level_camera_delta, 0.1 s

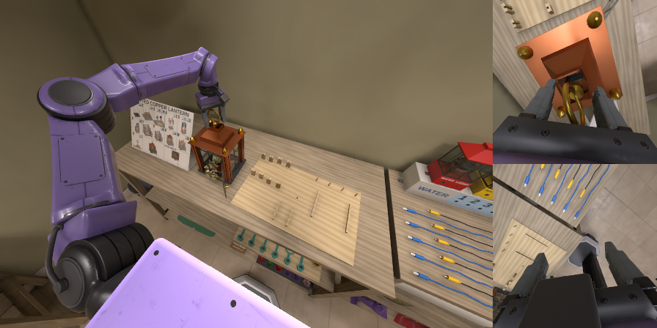R 612 293 82, 0 100 0, 32 0 -95, 94. L -129 403 565, 0 100 0, -85 0 -52, 60. Base. Head 26 50. Camera 692, 0 77 64, 100 0 0

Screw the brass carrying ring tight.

R500500500 L500485500500500500500 B500500500
